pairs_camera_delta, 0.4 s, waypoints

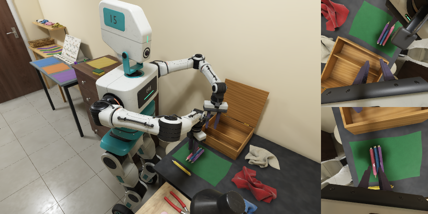R 189 254 1076, 0 82 57, 50 50 -71, 26. L 311 119 1119, -4 86 51, -99 -9 7, 40. Base. Camera 883, 0 -82 -58

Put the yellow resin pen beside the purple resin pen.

R: position x=-22 y=+14 z=-22 rotation rx=+0.1 ry=+19.3 rz=+13.5 grip=+3 | L: position x=+0 y=+0 z=+0 | base forward=+0 left=+0 turn_left=+0.0
